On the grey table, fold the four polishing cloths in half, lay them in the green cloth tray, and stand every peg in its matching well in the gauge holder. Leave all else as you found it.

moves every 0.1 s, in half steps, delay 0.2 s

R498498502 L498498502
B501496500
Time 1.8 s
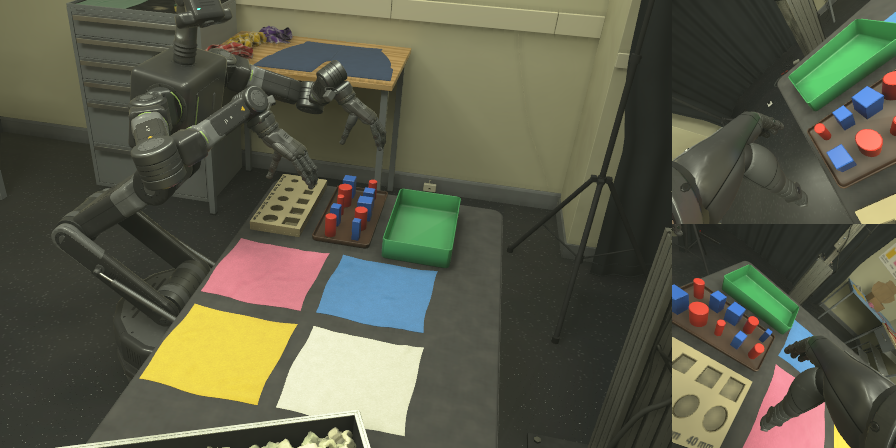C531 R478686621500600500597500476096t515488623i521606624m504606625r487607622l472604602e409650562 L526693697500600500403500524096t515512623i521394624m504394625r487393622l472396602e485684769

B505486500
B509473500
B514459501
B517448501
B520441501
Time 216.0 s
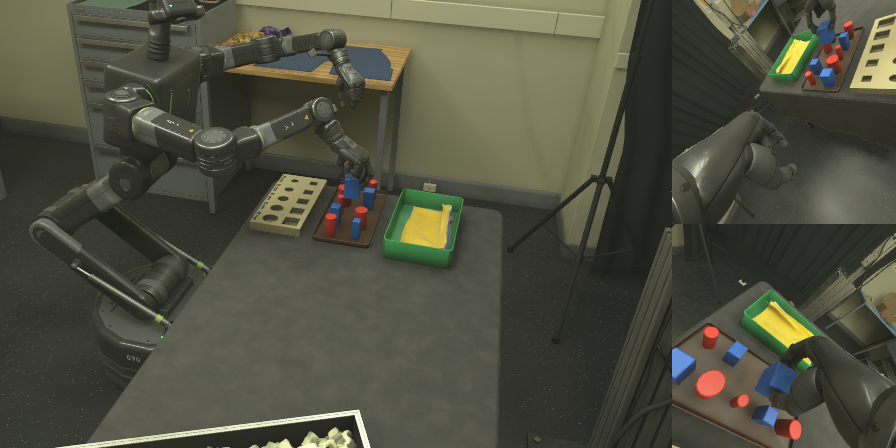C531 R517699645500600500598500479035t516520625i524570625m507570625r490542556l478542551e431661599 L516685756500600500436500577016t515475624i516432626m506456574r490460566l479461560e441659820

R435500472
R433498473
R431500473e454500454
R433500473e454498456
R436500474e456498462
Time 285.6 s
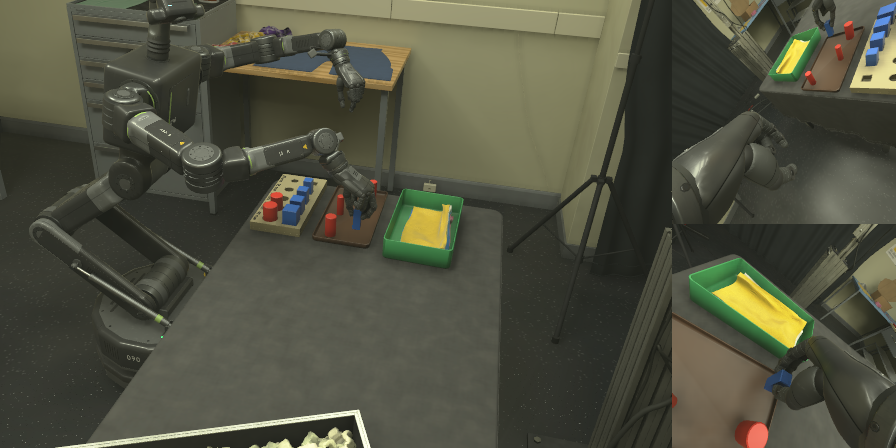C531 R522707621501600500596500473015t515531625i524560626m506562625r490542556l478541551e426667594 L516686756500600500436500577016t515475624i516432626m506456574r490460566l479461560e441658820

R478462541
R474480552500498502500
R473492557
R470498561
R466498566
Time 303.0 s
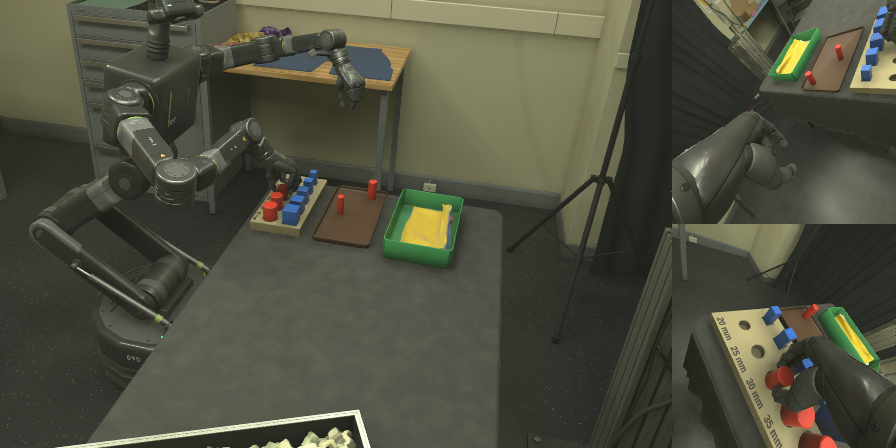C531 R469717663500600500594500534028t514526624i524570625m506569625r489543556l478542551e411674583 L516686756500600500436500577016t515475624i516432626m506456574r490460566l479461560e441658820

Rt501494500m500505500r500499502l500499501
Rr500498506l501498505
Rr500499504l501497505
Rr500499506l501499505
Rr500499505l500500503
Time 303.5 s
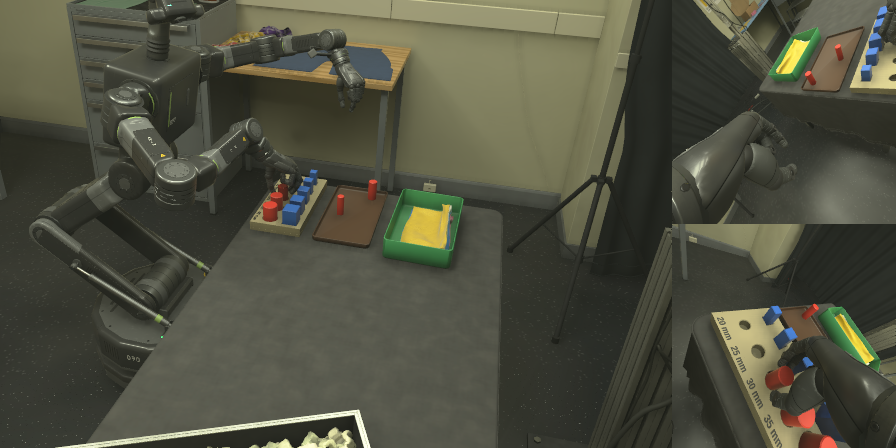C531 R469717663500600500594500534038t515520624i524574625m506574625r490541560l478540555e411674583 L516686756500600500436500577016t515475624i516432626m506456574r490460566l479461560e441658820

Rl500500503
hold
Rr500500501
Rl501500501
R500494498i500499500m500499500
R498488498
R498478500t500501500
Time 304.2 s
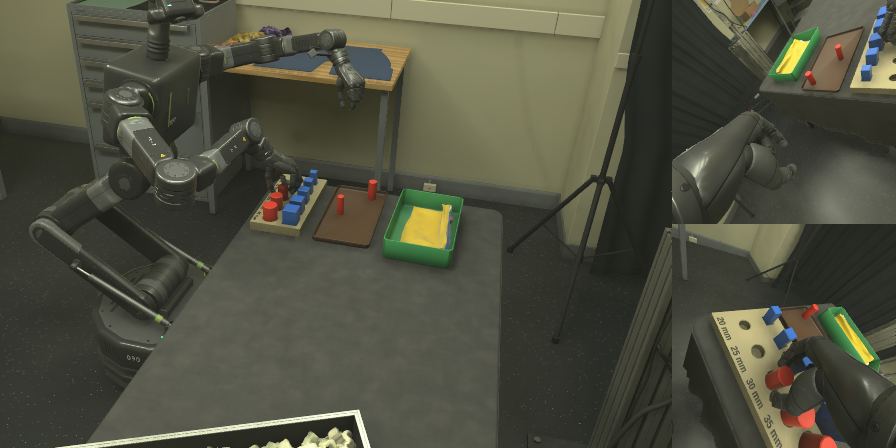C531 R469716663500600500594500534038t515520624i524573625m506573625r490540566l479539559e411674582 L516686756500600500436500577016t515475624i516432626m506456574r490460566l479461560e441658820

R498470500
R500466500
R504466499
R515466503
R538466509500502500500
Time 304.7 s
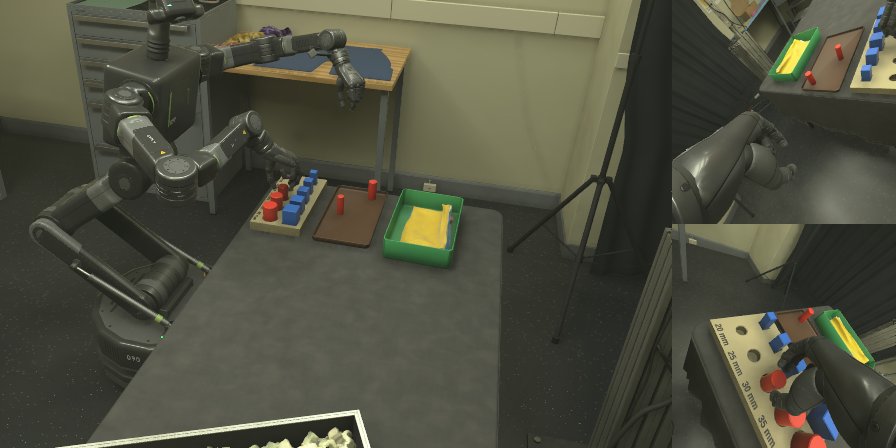C531 R469709663500600500594500534036t515521624i524573625m506573625r490540566l479539559e413671583 L516686756500600500436500577016t515475624i516432626m506456574r490460566l479461560e441658820

R558472515
R571478516500502500500
R573488516500502500500
R573492516500504498500e539490539
R571496516e537492540
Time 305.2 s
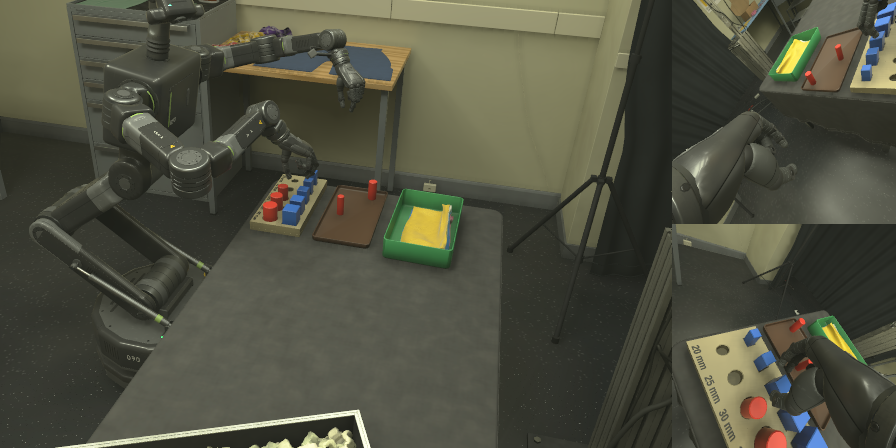C531 R484704666499600500595501532036t515521624i524573625m506573625r490540566l479539559e422668590 L516686756500600500436500577016t515475624i516432626m506456574r490460566l479461560e441658820

R569498517500504498500e537494541
R569500517
R571498516
R570496514500502498500
R570496514500504498500
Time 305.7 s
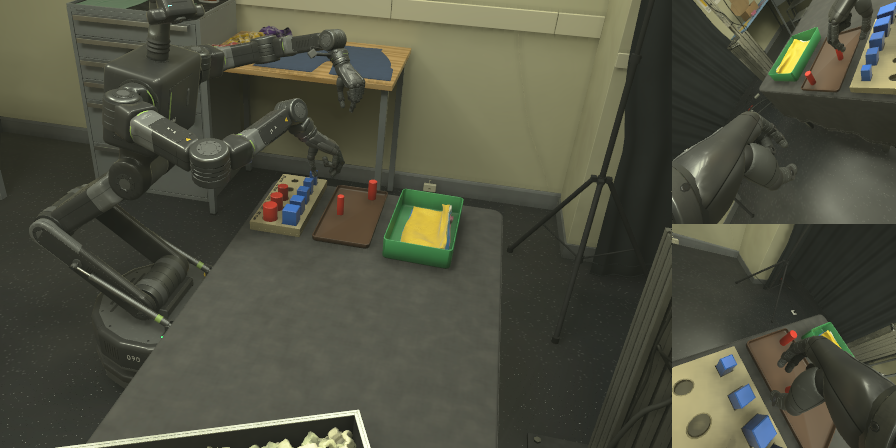C531 R502704671499600500595501530036t515521624i524573625m506573625r490540566l479539559e431667601 L516686756500600500436500577016t515475624i516432626m506456574r490460566l479461560e441659820

R568498515
R569498517502504498500
R571498516
R573502516
R573510516500502498500
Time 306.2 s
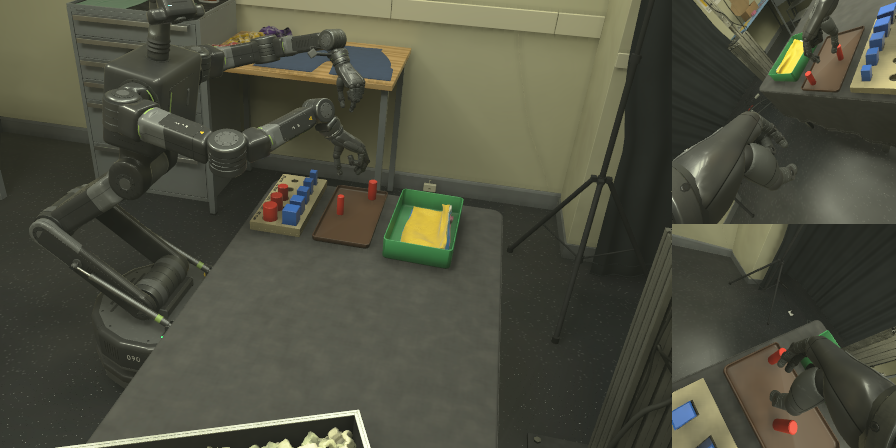C531 R520705675499600500596501527036t515521624i524573625m506573625r490540566l479539559e439665615 L516686756500600500436500577016t515475624i516432626m506456574r490460566l479461560e441659820

R566522515500504498500
R554530514
R532534508
R513534502e503508526
R502534498
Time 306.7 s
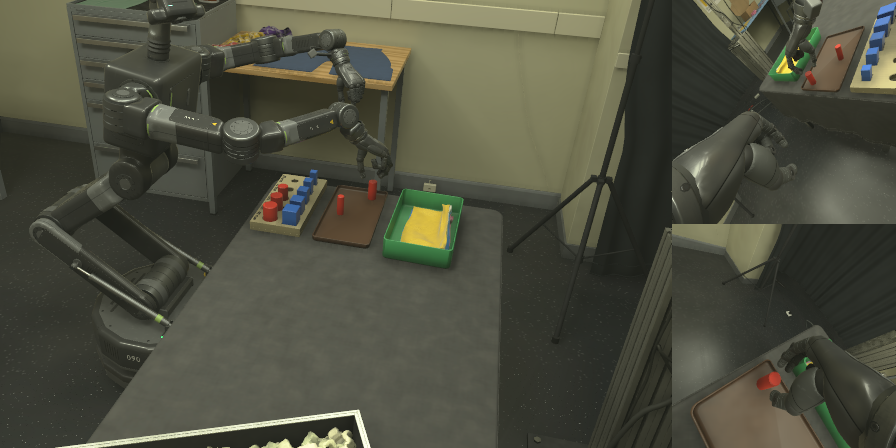C531 R536710679499600500597501526036t515521624i524573625m506573625r490540566l479539559e444666632 L516686756500600500436500577016t515475624i516432626m506456574r490460566l479461560e441658820

R498530498
R496526499
R498518498
R498508498
hold
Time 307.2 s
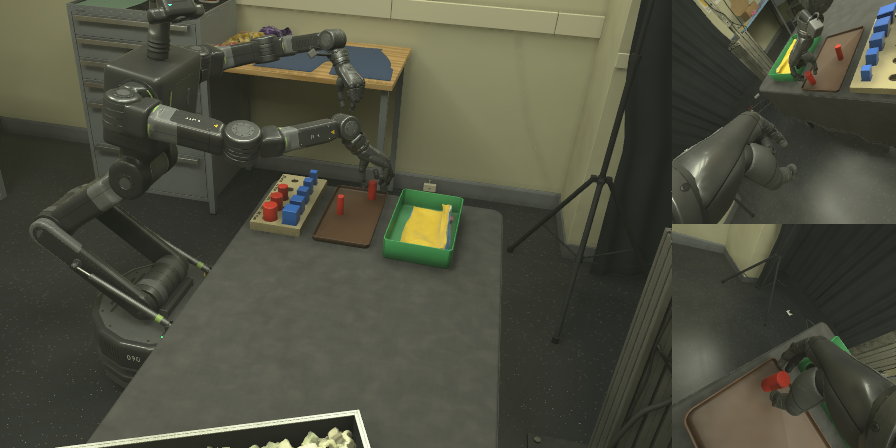C531 R536718679500600500597500526036t515521624i524573625m506573625r490540566l479539559e444669633 L516686756500600500436500577016t515475624i516432626m506456574r490460566l479461560e441658820

hold
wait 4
R495496497
hold
hold
hold
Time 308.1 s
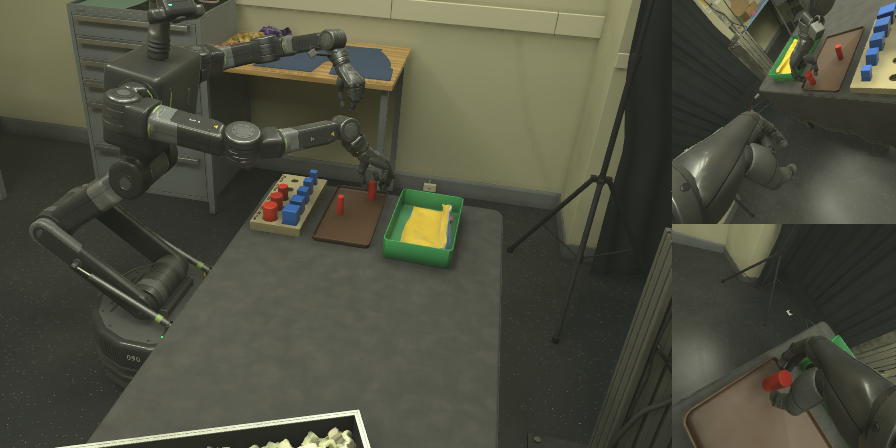C531 R536718678500600500597500526036t515521624i524573625m506573625r490540566l479539559e444669633 L516686756500600500436500577016t515475624i516432626m506456574r490460566l479461560e441658820

Rt500501500m500499500
Rt500505500i500496500m500495500
hold
Rt500505500i500496500m500495500
Rt500504500i500496500m500495500
Rt500504500m500496500
Rt500504500i500496500m500495500
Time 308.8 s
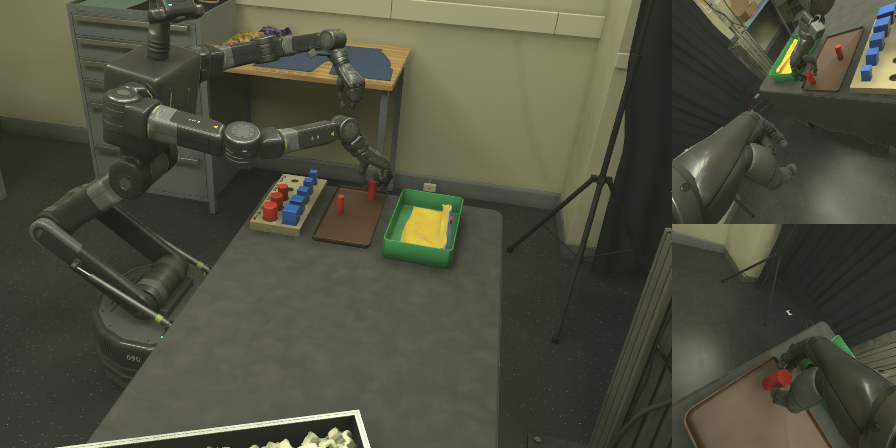C531 R536718678500600500597500526024t515527624i524567625m506566625r490540566l479539559e444669633 L516686756500600500436500577016t515475624i516432626m506456574r490460566l479461560e441658820

Rt500502500i500496500m500495500
Ri500501500m501500500
Rt500507498i499499500m500498499r500500499l500500499
Rt501513496i499497499m500496498r500500497l500500497
Rt501515496i499494498m500493497
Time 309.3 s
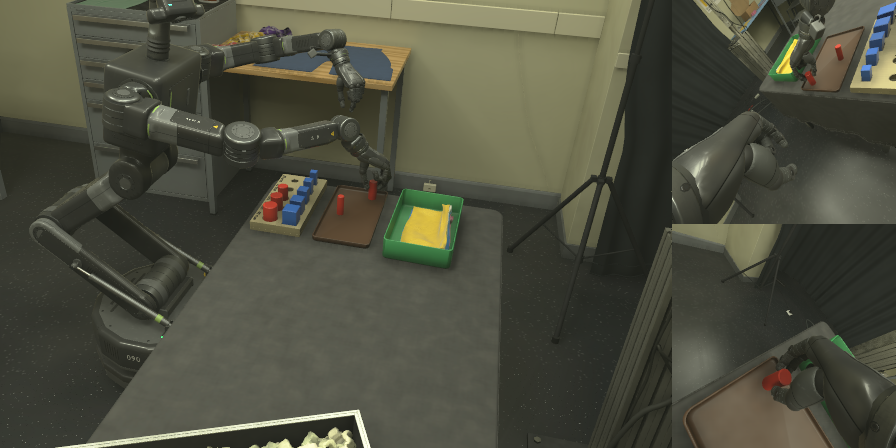C531 R536718678500600500597500526020t515529625i524566625m506563626r490540566l479539559e444669633 L516686756500600500436500577016t515475624i516432626m506456574r490460566l479461560e441658820

Rt501513496i499493498m500493497r500500497l501501497
R498498498i499492498m500492497r500500497
Rl501501498
Rr500500497l500500498
hold
Ri499494498m499493497r500501497l500500498
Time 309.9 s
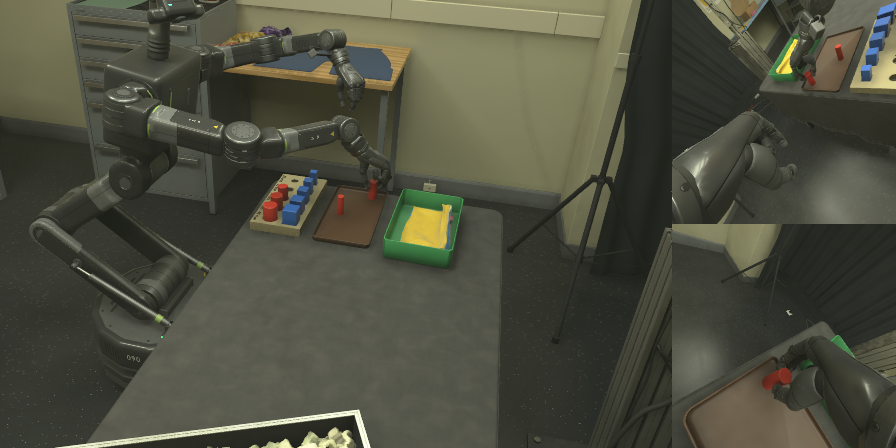C531 R536718678500600500597500526018t515530624i523565625m507562625r490540559l479540554e444669633 L516686756500600500436500577016t515475624i516432626m506456574r490460566l479461560e441658820

hold
hold
R498490498r500501498l500501499
R498482498
R498470498
R498464498
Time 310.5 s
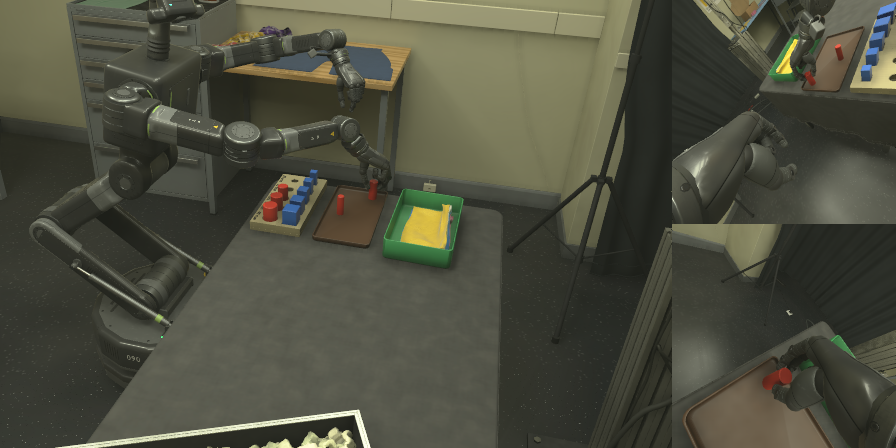C531 R536717678500600500597500526018t516531624i523565625m506562625r490542556l478541552e444668633 L516686756500600500436500577016t515475624i516432626m506456574r490460566l479461560e441658820

R498454498
R494450499
R485440499
R475438499
R459450498
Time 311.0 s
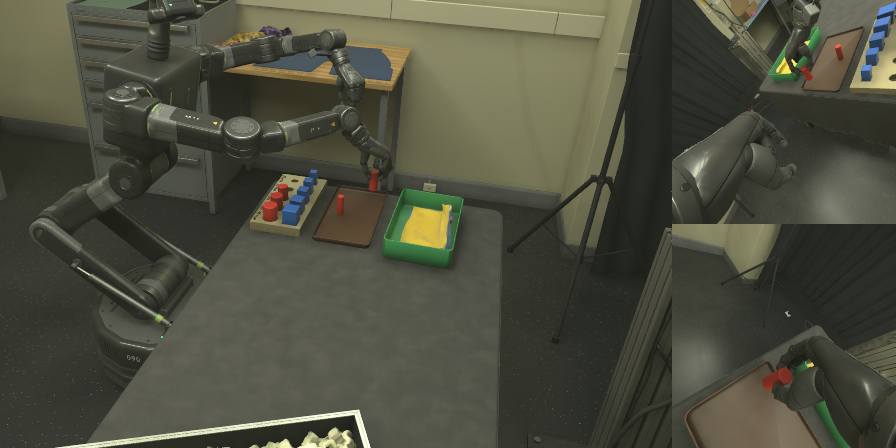C531 R535706678500600500597500526018t516531624i523565625m506562625r490542556l478541551e444664631 L516686756500600500436500577016t515475624i516432626m506456574r490460566l479461560e441658820

R447468499e490488451
R436488497500498502500
R432496497
R426498497
R420498498500498502500
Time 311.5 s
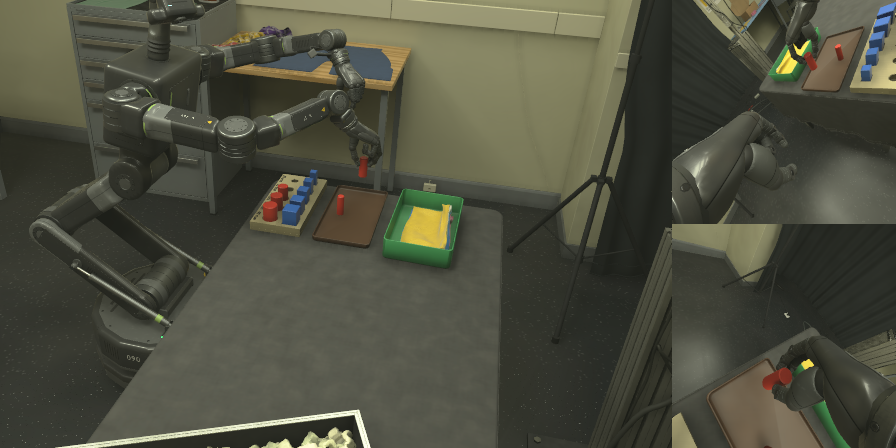C531 R524700678500600500596500526018t516531624i523565625m506562625r490542556l478541551e441662618 L516686756500600500436500577016t515475624i516432626m506456574r490460566l479461560e441659820

R418498496
R416498497500498502500e477502456
R414498497500498500500t500513497r500501500l500501499
R414498499
R416500499500498502500
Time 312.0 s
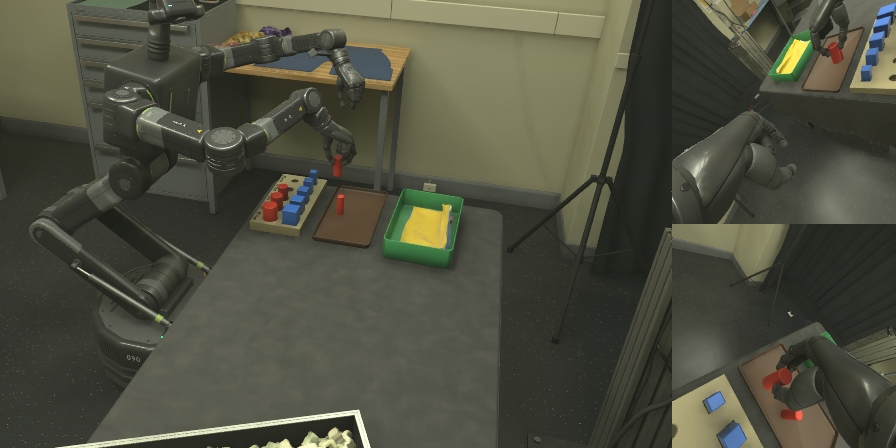C531 R504699678500600500596500527018t516531624i523565625m506562625r490542556l478541551e435663605 L516685756500600500436500577016t515475624i516432626m506456574r490460566l479461560e441658820

R418498498
R422498497500496502500
R426498497e483498475
R432504497
R440512498
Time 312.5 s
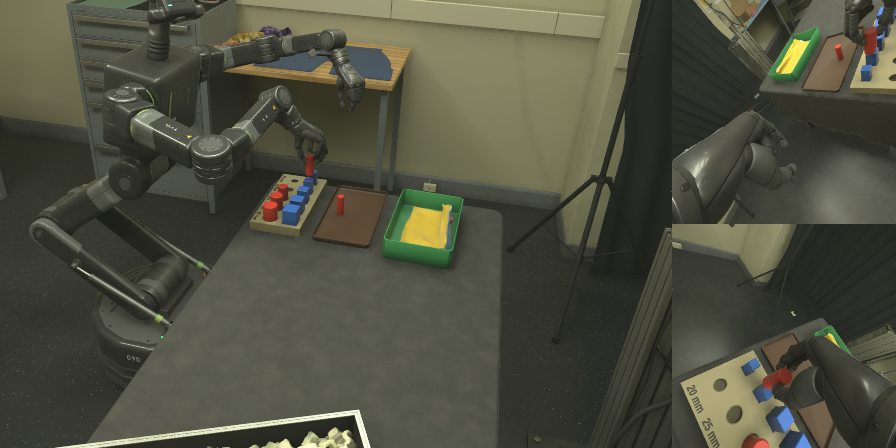C531 R482699678500600500595500530018t515531624i523565625m506562625r490543556l478542551e429665597 L516686756500600500436500577016t515475624i516432626m506456574r490460566l479461560e441658820

R455526499
R469538498
R484540499
R494534499
R498526498500498500500
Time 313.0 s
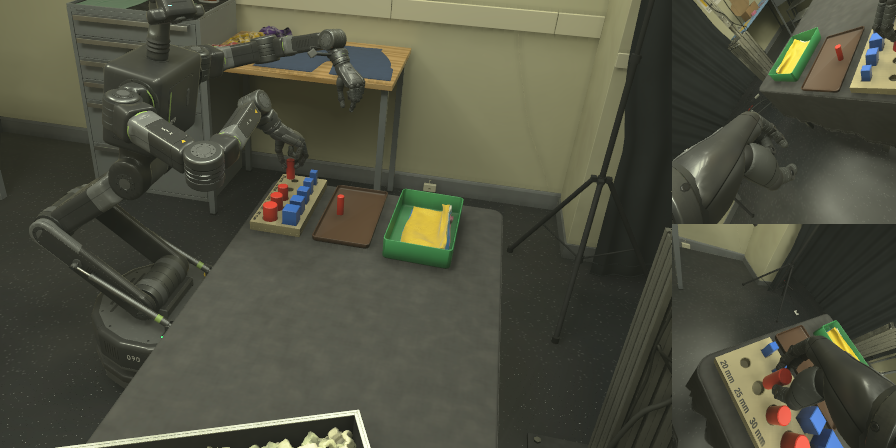C531 R472706678500600500595500530018t515531624i523565625m506562625r490543556l478542551e426669595 L516686756500600500436500577016t515475624i516432626m506456574r490460566l479461560e441659820

R500520498
hold
hold
hold
R498498498
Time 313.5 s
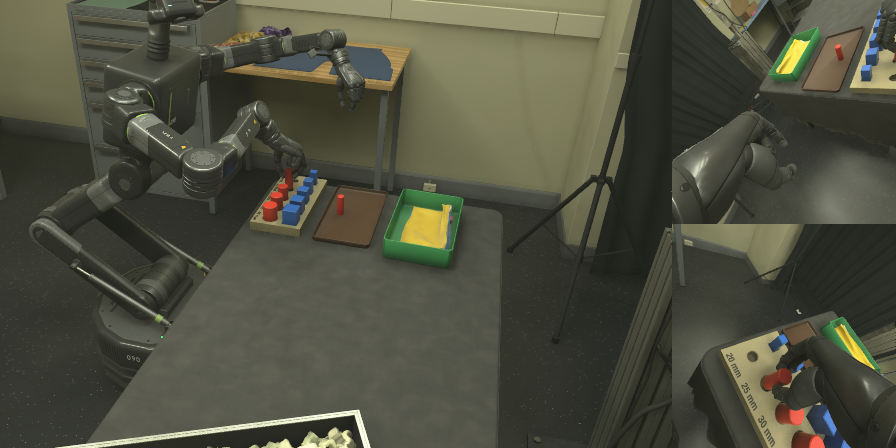C531 R472711678500600500595500531018t515531624i523565625m506562625r490543556l478542551e425672594 L516686756500600500436500577016t515475624i516432626m506456574r490460566l479461560e441659820

R496502499
R496508499
R496510499t499513496i500494499m500494498
R498510498
R498510498
R498510498
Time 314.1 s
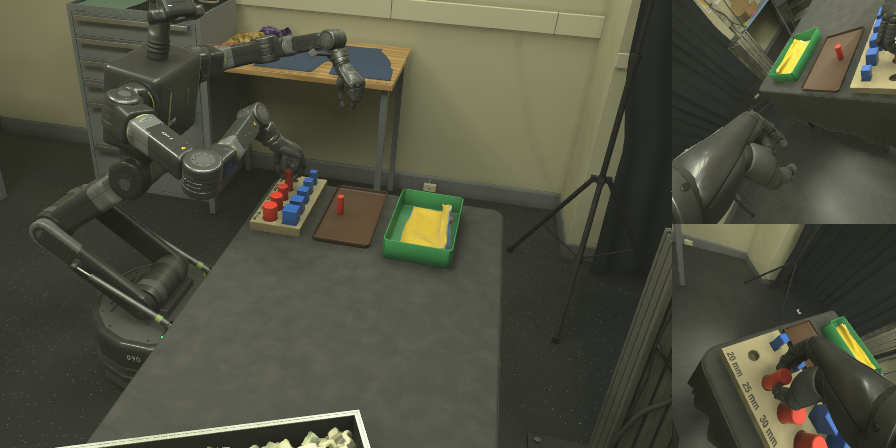C531 R472713678500600500595500531018t514531624i524565625m506563625r490543556l478542551e425673594 L516686756500600500436500577016t515475624i516432626m506456574r490460566l479461560e441659820

R498510498
R498510498
R498510498
R498510498
R498508498e500500502
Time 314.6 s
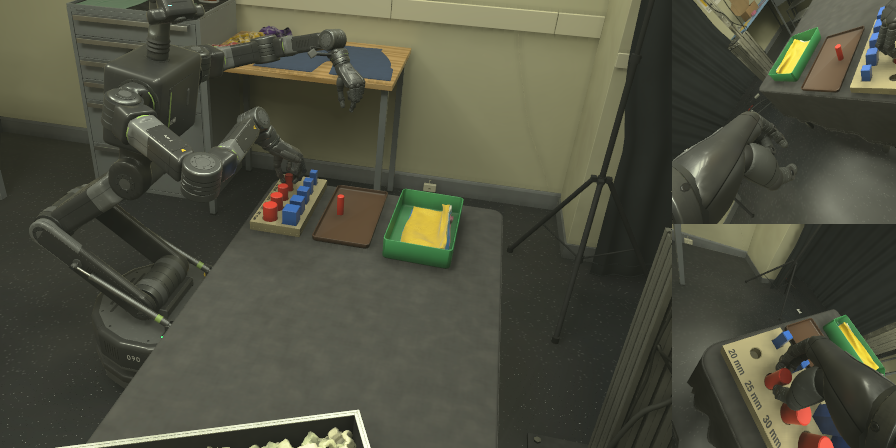C531 R472716678500600500595500531018t514531624i524565625m506563625r490543556l478542551e424675594 L516686756500600500436500577016t515475624i516432626m506456574r490460566l479461560e441659820

R498508498t502513496m500493497e500498502
R498498498e500502502
hold
hold
hold
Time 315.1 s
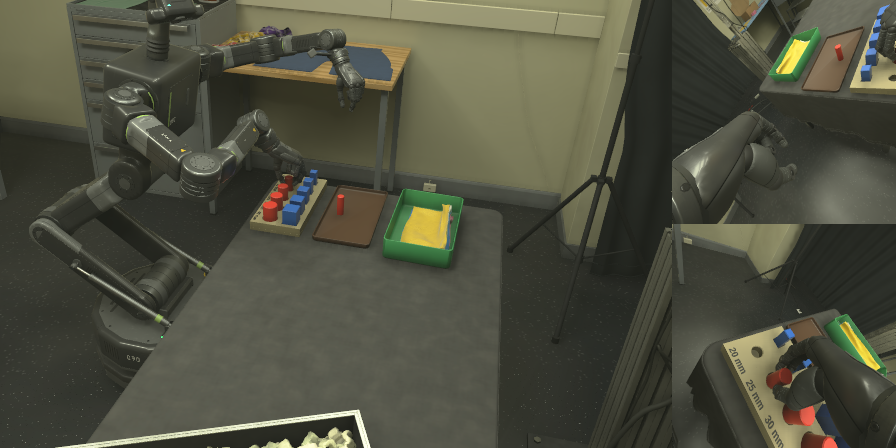C531 R472717677500600500595500531018t515531624i524565625m506563625r490543556l478542551e424675594 L516686756500600500436500577016t515475624i516432626m506456574r490460566l479461560e441659820

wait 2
Rt501510497i499495498m500495498
Rt500503499i500498499m500498499
Rt500499500i500501500m500501500
R496498501t500499500i500501500m500501500
Rt500498500i500502500m500502500
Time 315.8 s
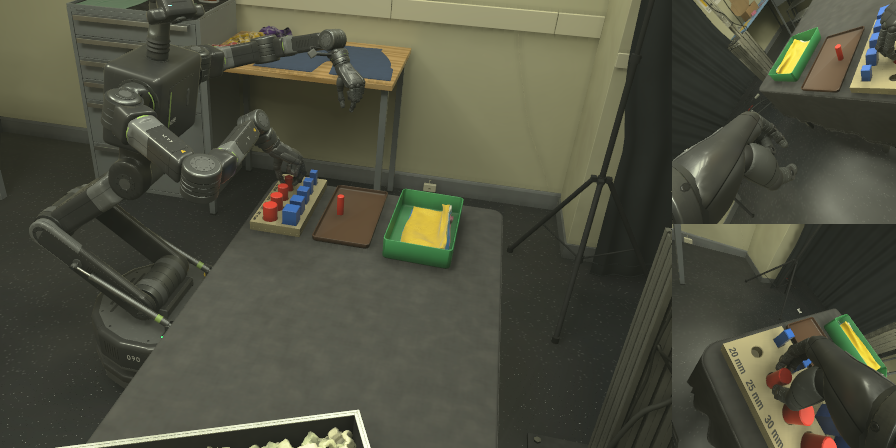C531 R472717678500600500595500531020t515529624i525565625m506563625r490543556l478542551e424675594 L516686756500600500436500577016t515475624i516432626m506456574r490460566l479461560e441658820

Rt500498500i500502500m500502500
Rt500495500i500505500m500506500r500499501l500499501
Rt500495500m500506500r500499504l501497503
Ri499502500m500504500l501497505
Rr500499507l501499506
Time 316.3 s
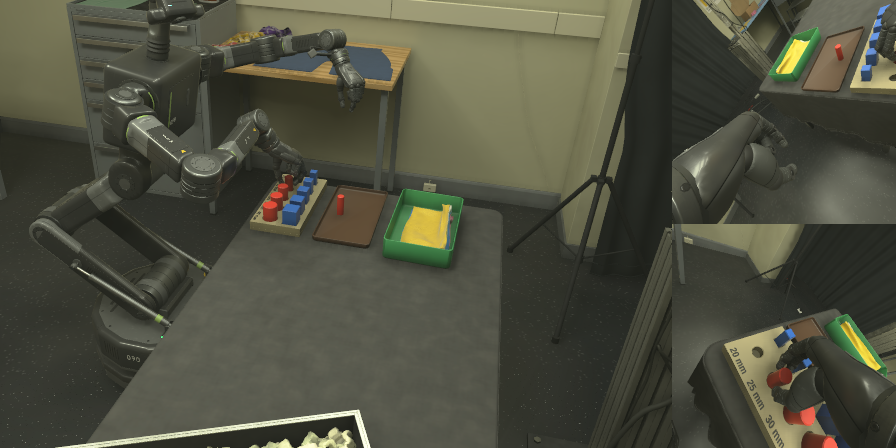C531 R472717678500600500595500531028t515525624i524570625m506568625r490542557l478541551e424675594 L516686756500600500436500577016t515475624i516432626m506456574r490460566l479461560e441658820

Rr500499505l500500504
Rr500499504l500500503
hold
Rr500500502l501500502
hold
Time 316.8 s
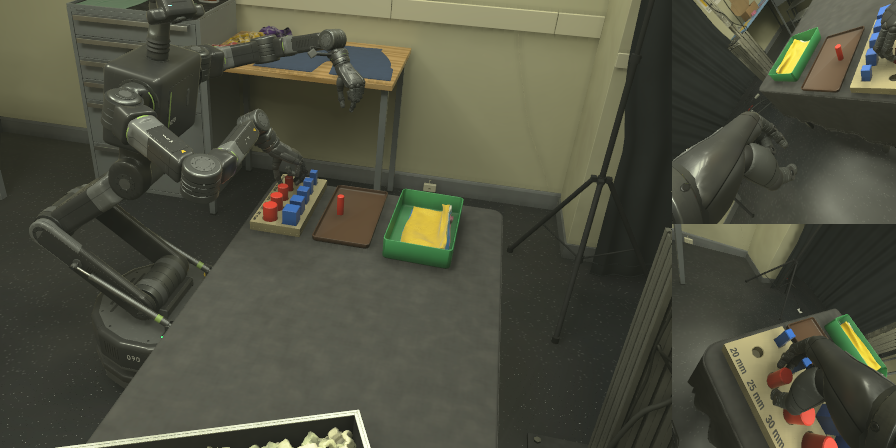C531 R472717678500600500595500531033t514523624i524571625m506571625r490540566l479539559e424675594 L516686756500600500436500577016t515475624i516432626m506456574r490460566l479461560e441658820

hold
R498488498m500499500
R498478498
R500466498
R502460498
R513456491
R527456480500502500500
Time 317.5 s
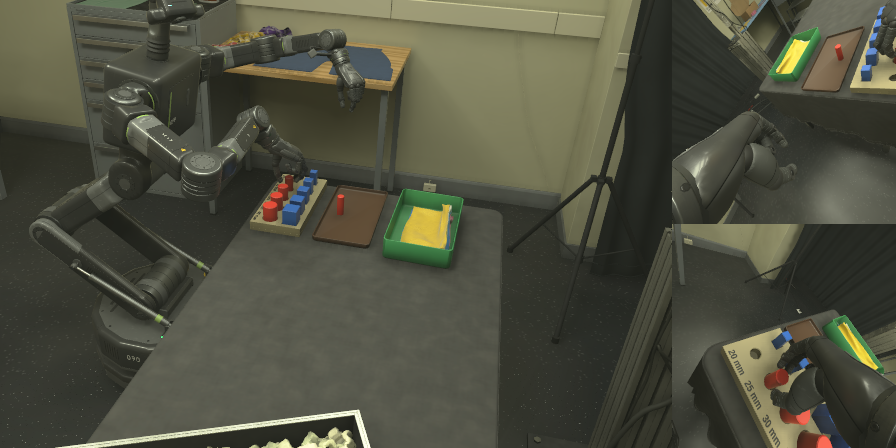C531 R472712678500600500595500531032t514523624i524571625m506570625r490540566l479539560e425673594 L516686756500600500436500577016t515475624i516432626m506456574r490460566l479461560e441658820

R545466468
R558476462500504500500
R563488459
R565494458e499490496
R565498458500502498500e500492498
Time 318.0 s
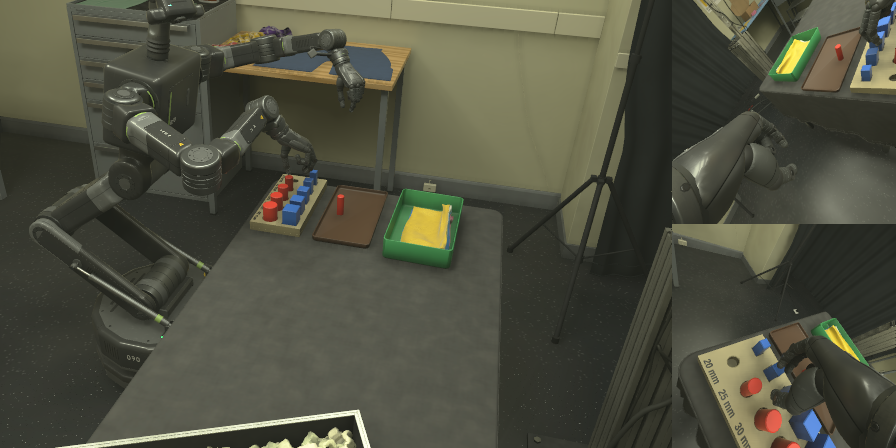C531 R484704670500600500596501529032t514523624i524571625m506570625r490540566l479539560e425668593 L516686756500600500436500577016t515475624i516432626m506456574r490460566l479461560e441658820

R565498458500504498500e502494502
R561498459e505496505
R561498461502502500500
R563504461502502498500
R561516461500504498500
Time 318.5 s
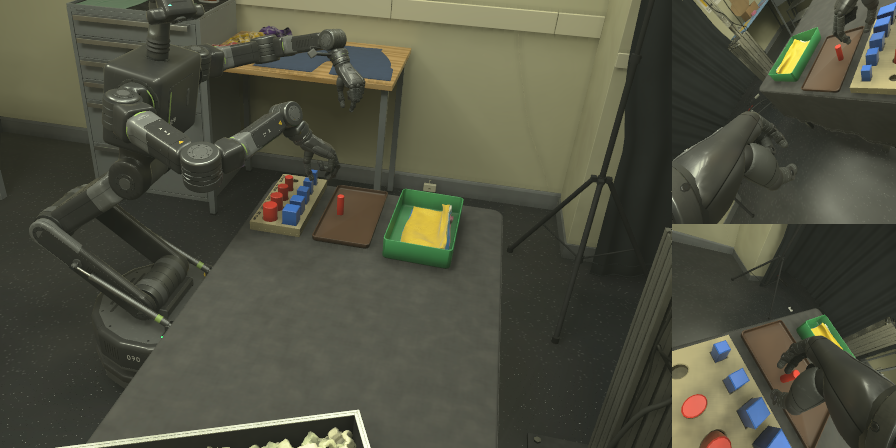C531 R499705661500600499596501527032t514523624i524571625m506570625r490540566l479539560e426667594 L516686756500600500436500577016t515475624i516432626m506456574r490460566l479461560e441659820

R548532466
R532542477
R514546489
R503542495
R500532498
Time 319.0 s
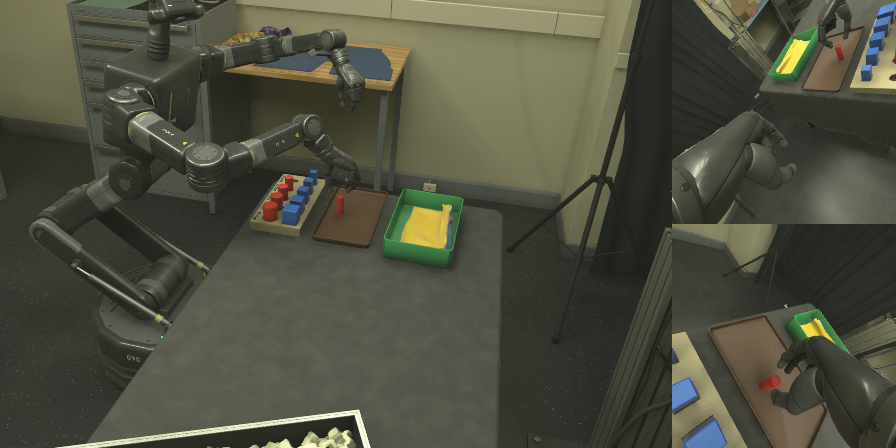C531 R511712654500600500597500526032t514523624i524571625m506570625r490540566l479539560e427670597 L516686756500600500436500577016t515475624i516432626m506456574r490460566l479461560e441658820

R498524498
R498510498
hold
hold
R496498501t501503500i500498500m500497500
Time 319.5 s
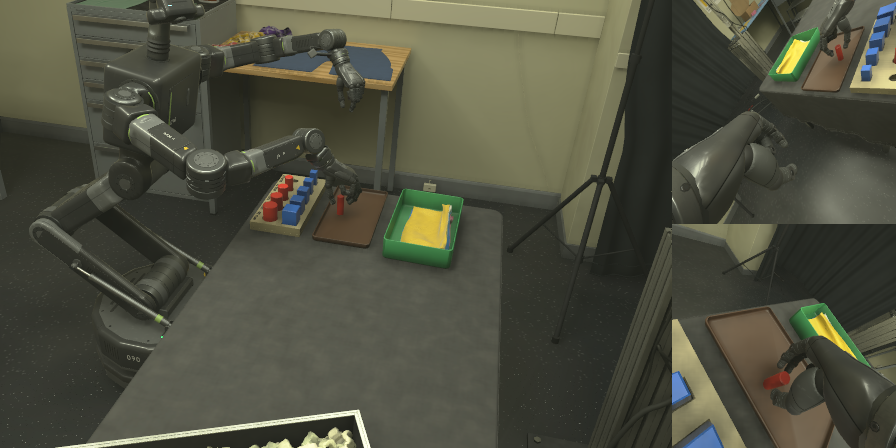C531 R512718653500600499597500525032t514523624i524571625m506570625r490540566l479539560e427673597 L516686756500600500436500577016t515475624i516432626m506456574r490460566l479461560e441658820

R496498503t501505500i500496500m500495500
Rm500495500
Rt500504500i500496500m500495500
R498498500t500504500i500496500m500495500
Ri500496500m500495500
Rt500504500i500496500m500495500
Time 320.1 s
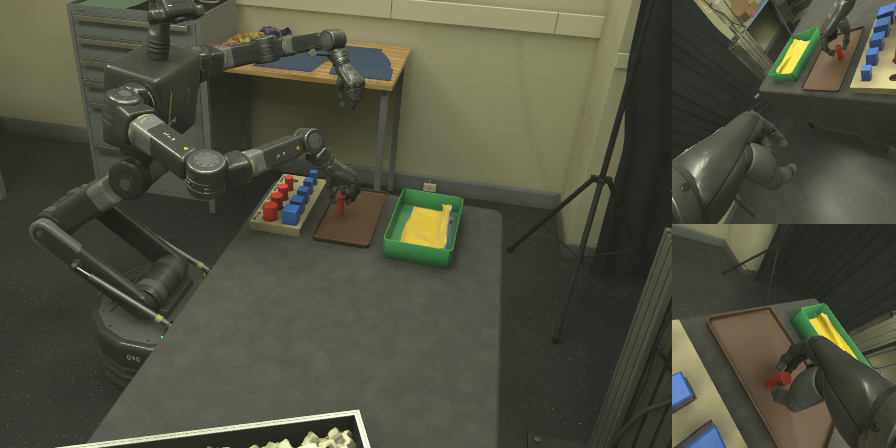C531 R511718654500600499597500525021t515529624i524566625m506563625r490540566l479539560e427673597 L516686756500600500436500577016t515475624i516432626m506456574r490460566l479461560e441658820

R498498498t500499500i500496500m501500500
Ri500496500m500501500
Ri500496500
Ri500495500
Rt500503499i500500499m500498499
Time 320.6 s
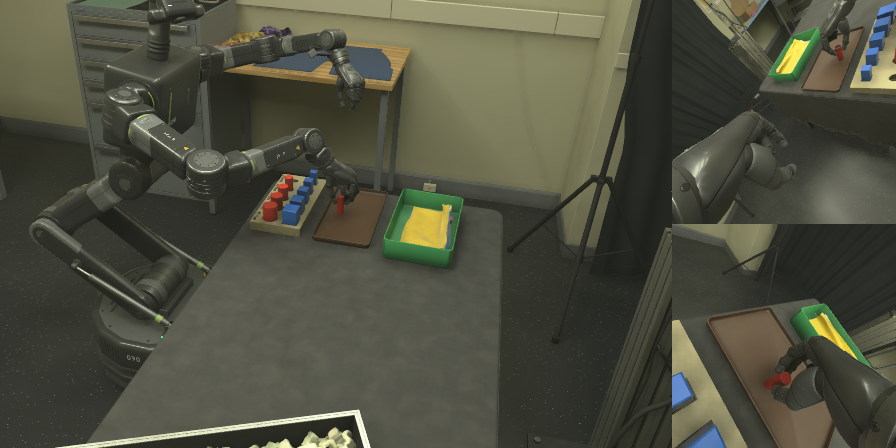C531 R511718654500600500597500525016t515529624i524559625m506561626r490540566l479539560e427673597 L516686756500600500436500577016t515475624i516432626m506456574r490460566l479461560e441658820

Rt500508498i499499499m500496498r500500498l500500498
Rt500507499m500497499r500500497
Rl500500497
Rt500506499i500497499m500497499r500500497
Rt500507498i500496499m500496498r500500497l501500498
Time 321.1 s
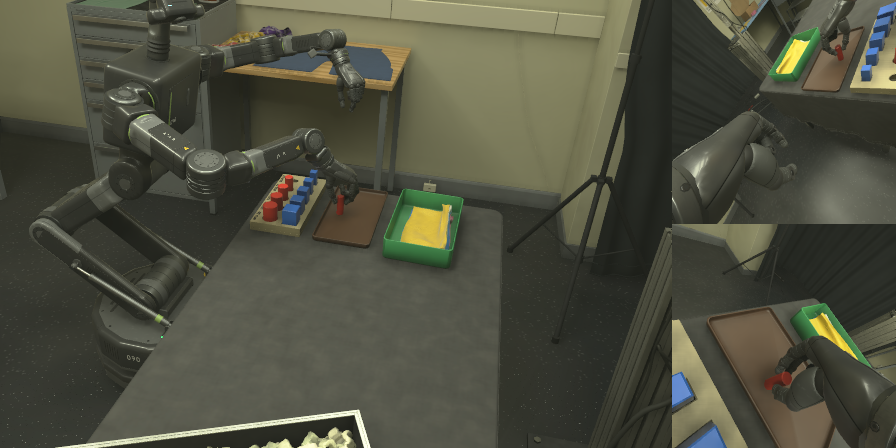C531 R511718654500600500597500525014t515531624i523559625m506560625r490540564l479539557e427673597 L516686756500600500436500577016t515475624i516432626m506456574r490460566l479461560e441658820

Rr500500497l501501498
Rt500508498i499496499m500495498r500500497l501501498
Ri499496499l500500498
Rr499500497l500500498
R498492498t501509498l500500498
